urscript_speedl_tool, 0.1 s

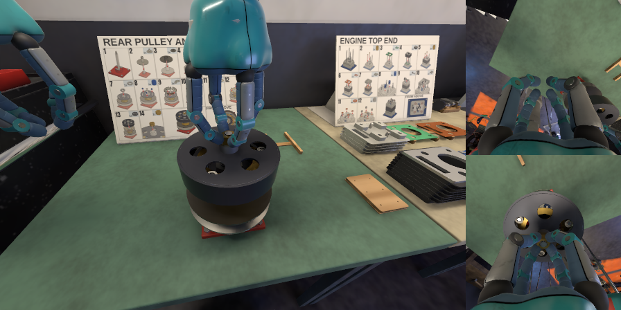R -6 104 180, 0 100 0, 45 0 -89, 14, tips 0 -14 123, 13 0 123, 0 14 123, -13 0 122. L -226 82 175, 1 100 0, -3 0 100, 18, tips 0 15 123, 15 0 123, 0 -16 124, -15 0 123. Base. Head -9 38. Camera 271, 0 62 79, 100 0 0

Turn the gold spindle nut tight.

speedl(in_tool([-0.012, 0.005, 0.010, -0.01, -0.01, -0.77]), a=5) # right
rq_move(255) # right
set_thumb([0.000, 0.000, 0.000]) # right
set_index([0.000, 0.000, 0.000]) # right
set_middle([0.000, 0.000, 0.000]) # right
set_ring([0.000, 0.000, 0.000]) # right
speedl(in_tool([0.000, 0.000, 0.000, 0.00, 0.00, 0.00]), a=5) # left
rq_move(219) # left
set_thumb([0.000, 0.000, 0.000]) # left
set_index([0.000, 0.000, 0.000]) # left
set_middle([0.000, 0.000, 0.000]) # left
set_ring([0.000, 0.000, 0.000]) # left
set_base([0.000, 0.000, 0.00])
set_head([0.00, 0.00])
